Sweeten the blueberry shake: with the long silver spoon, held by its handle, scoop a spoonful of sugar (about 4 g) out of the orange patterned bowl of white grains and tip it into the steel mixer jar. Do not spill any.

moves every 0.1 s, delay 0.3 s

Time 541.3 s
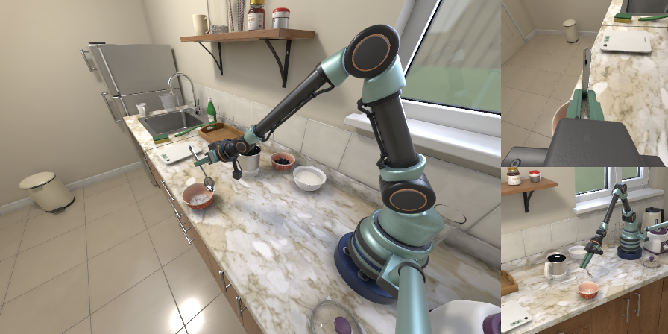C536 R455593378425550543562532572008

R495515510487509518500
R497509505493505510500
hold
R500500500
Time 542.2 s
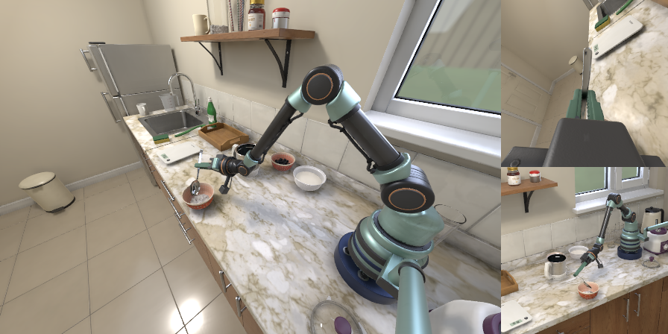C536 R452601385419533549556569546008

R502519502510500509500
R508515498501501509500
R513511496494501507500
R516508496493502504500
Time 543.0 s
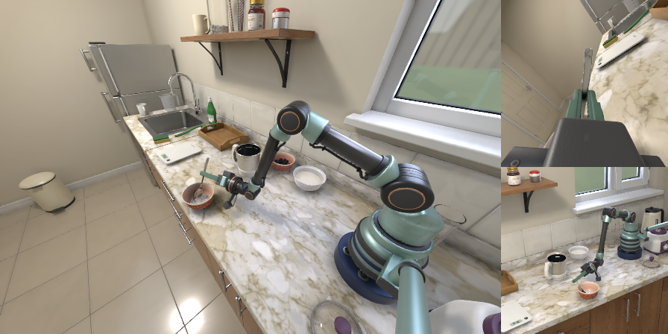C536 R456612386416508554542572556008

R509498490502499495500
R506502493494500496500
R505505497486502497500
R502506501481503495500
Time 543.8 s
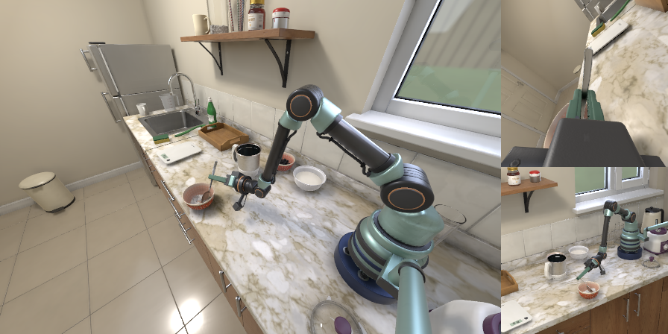C536 R464614382419528552553575540008

R497507502478506479500
R502501502474512481500
R509494502471520484500
R514484506481517490500
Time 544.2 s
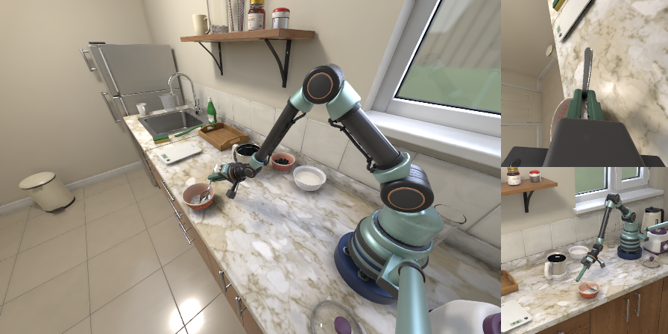C536 R463617384435564542572569507008

R516476511493509496500
R518470514498506499500
R520466517499506500500
R522466521499507500500
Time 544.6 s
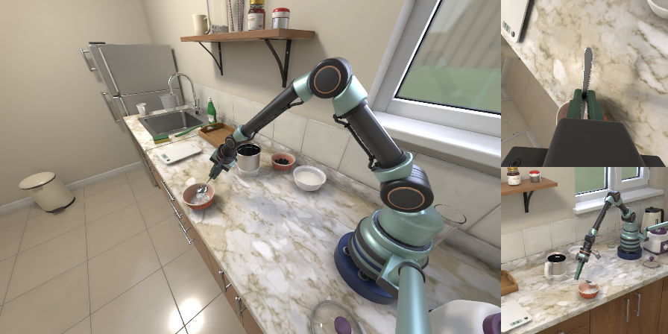C536 R467612386457585530581551470008

R525469523499507499500
R528474526499508499500
R531480529500508500500
R534487532500509500500
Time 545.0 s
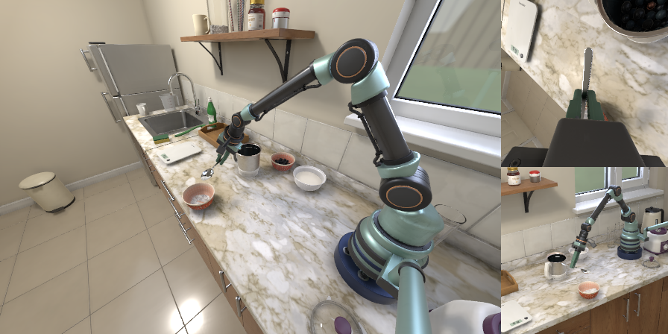C536 R474599392460586532578550462008

R535494532500509500500
R535498533500509500500
R535500534501509500500
R534500533502508500500
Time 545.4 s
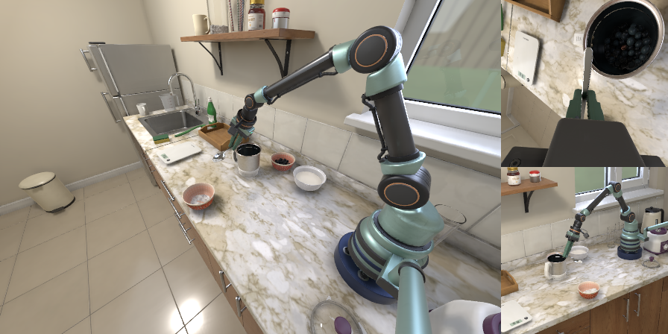C536 R488590404465586536573549452008

R533500533503507501500
R530501531504505501500
R526501528505504501500
R521500523506502501500
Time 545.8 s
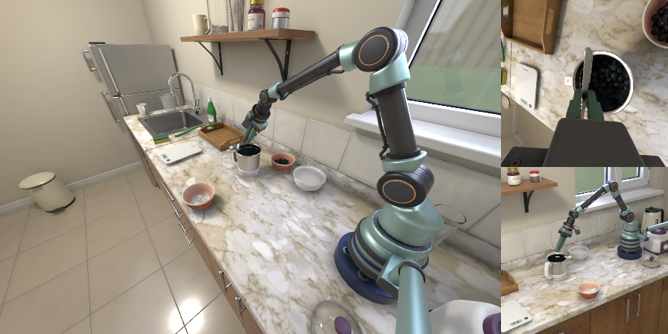C536 R504589420470586542565551443008

R517500518505501500500
R511500511502501500500
hold
hold
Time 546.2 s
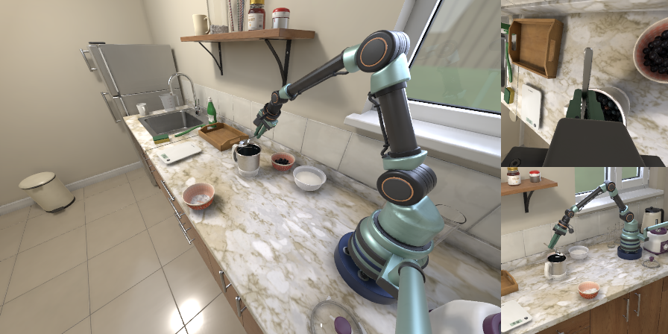C536 R515590431472582550561556444008

hold
hold
hold
R495496502514493502500
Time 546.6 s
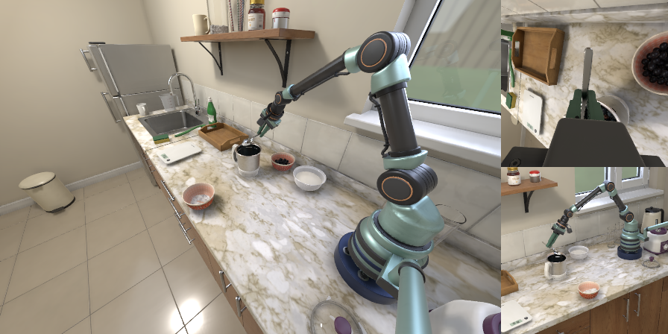C536 R517590433472581551561556444008

R492491504527488504500
R492488501532488504500
R493488499533489503500
R495489496532491503500
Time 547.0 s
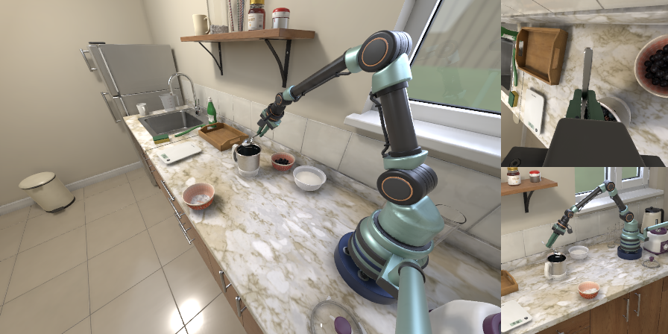C536 R516589433469576557563561452008

R497490493531494504500
R498491492528496505500
R498492492526497504500
R499492492522498501500
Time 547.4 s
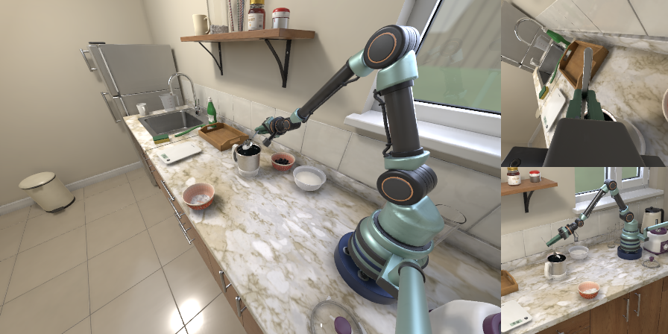C536 R513584432454536581564577503008

R499493492517498500500
R499495494512499500500
R499497496508500500500
hold
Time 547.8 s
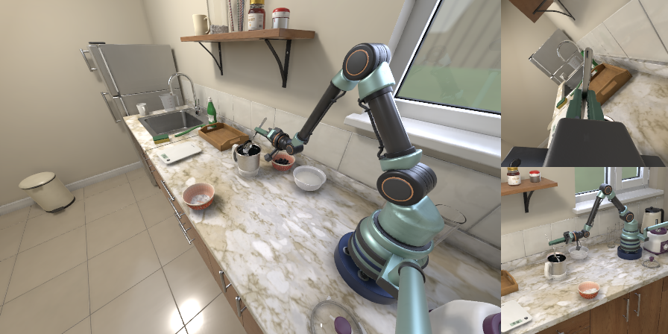C536 R513581429449504586561572533008

R500499500501500500500
hold
hold
R500500500
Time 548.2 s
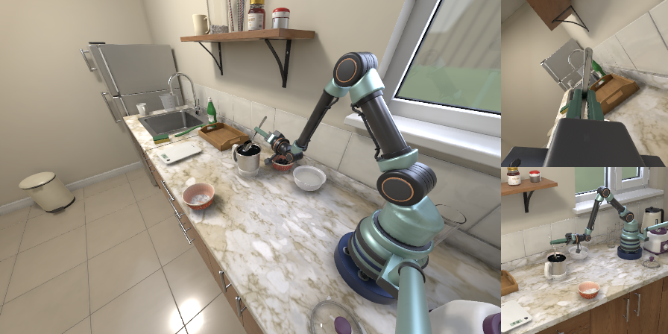C536 R512580427449495586561568540008

hold
hold
R496488503493500496500
R490477504487499492500
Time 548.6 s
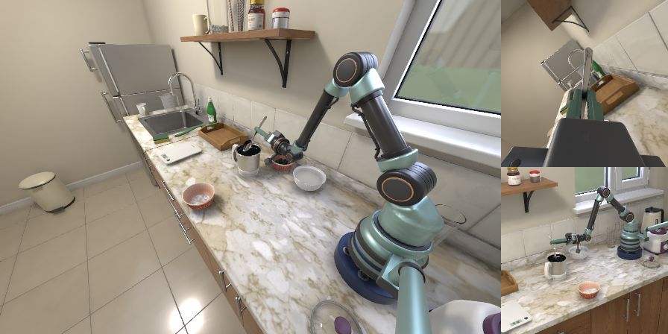C536 R513580427449495586561568540008

R477480492486496491500
R465489479488492492500
R458496473490490493500
R455501470492490495500
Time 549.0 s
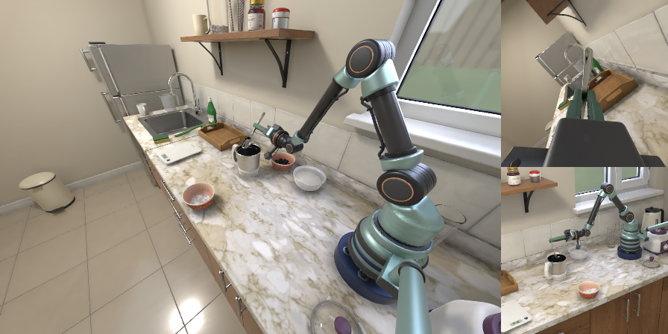C536 R509574428447510584565568533008

R455503468494490496500
R455505466494489495500
R454507465495489495500
R455509465496490496500
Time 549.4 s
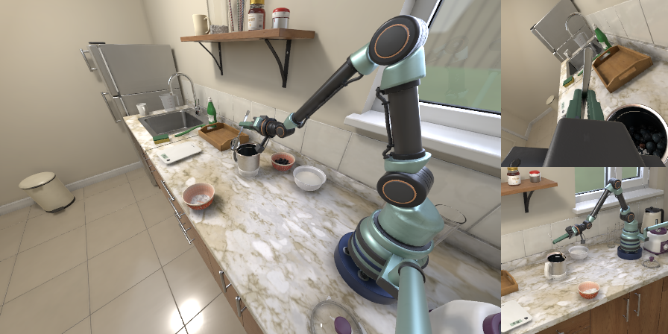C536 R493573418439526575567567532008

R456512465496490496500
R458516465497490497500
R462523466499491499500
R467529469500492501500
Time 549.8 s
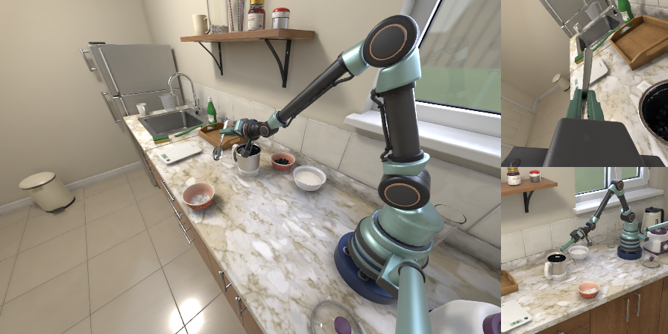C536 R474576404430536562567565537008

R476533476501494503500
R484535482502496505500
R489531486503497505500
R492525489502498504500
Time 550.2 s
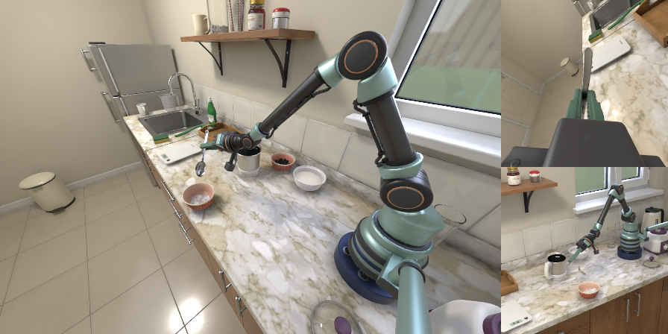C536 R456587389423538551562564545008

R496514494501499502500
hold
hold
hold
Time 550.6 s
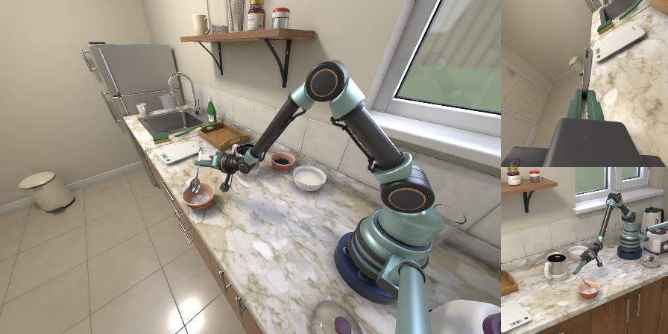C536 R451600384419531549556566550008

hold
hold
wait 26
R499511505505500505500
R500522510510501510500
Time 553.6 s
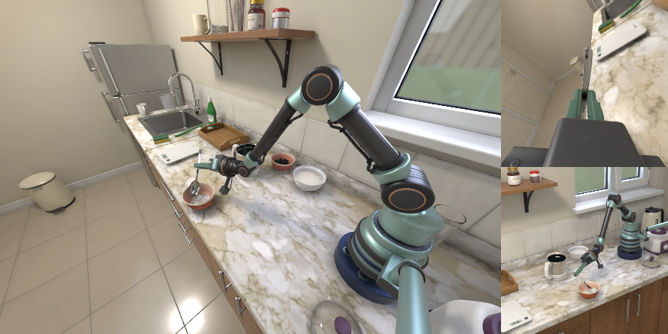C536 R451600384418531549555566550008

R502525508509501513500
R504522503505501514500
R510519497496502513500
R513515492489501512500
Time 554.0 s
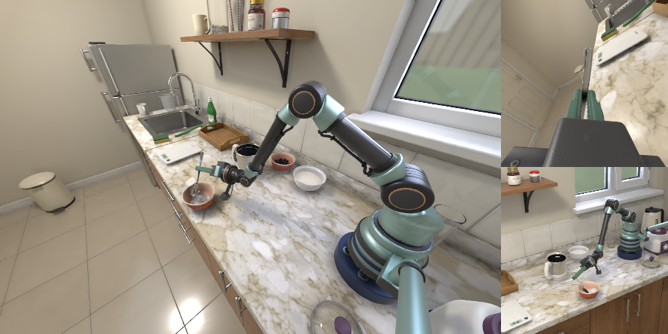C536 R451607387416515552548567557008

R511508489493500506500
R509501487501499500500
R508499489502499497500
R507500491
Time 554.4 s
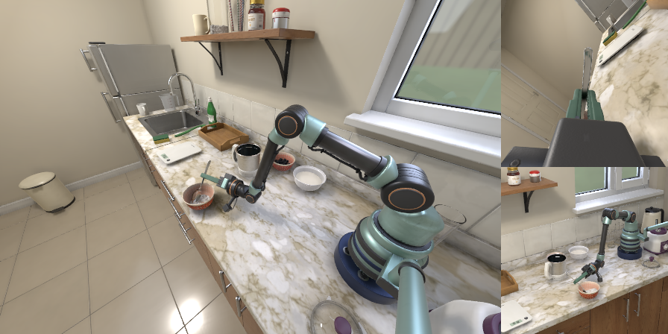C536 R455613385415505553536578550008

R507501493499500498500
R507501495498500497500
R506502498495500494500
R506503502490501491500
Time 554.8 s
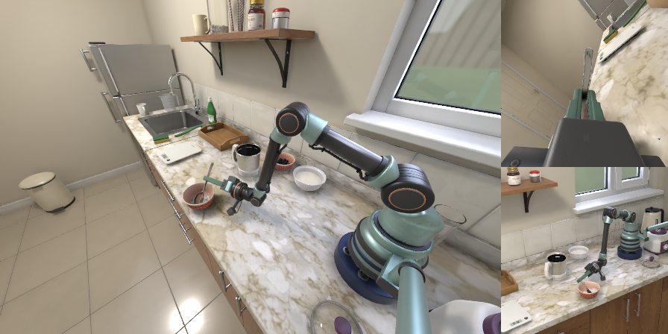C536 R460613380415507552538577551008

R507504505484503489500
R507505507480505487500
R505505508480505485500
R504504507482505484500
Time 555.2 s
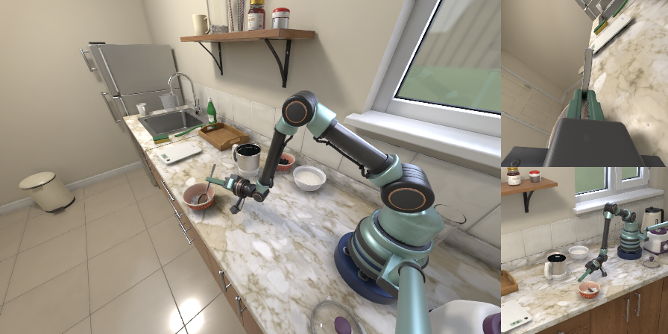C536 R462615380418526551549578538008

R503505506481505482500
R502505505480506480500
R503501505476511481500
R505495506474516484500
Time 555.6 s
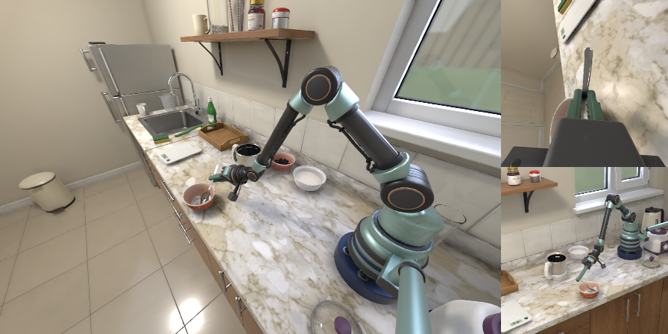C536 R464617383432559544569571511008

R509485508483514490500
R514477511493509496500
R518470514497507499500
R520466516498507500500
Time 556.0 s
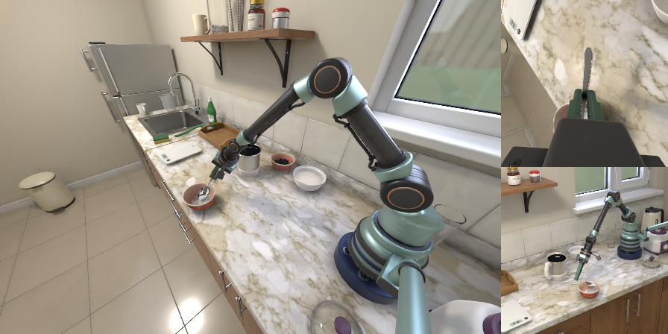C536 R466614386455584531581552475008

R522465518498508500500
R525468522498509499500
R528474525498509499500
R531480528499509500500
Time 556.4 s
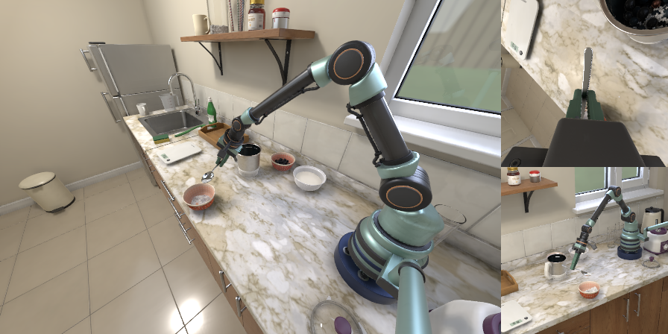C536 R475599393459585533578551464008

R533487531499510500500
R534493533499510500500
R535497534500509500500
R535500533501508500500
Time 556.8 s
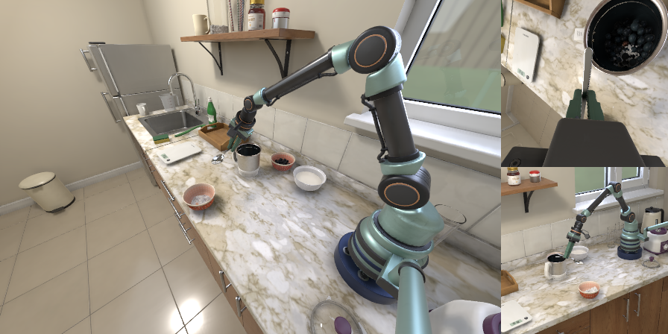C536 R488590404465586536572549452008

R534501533502508500500
R533501533503507501500
R529500531505505501500
R526500528506503501500
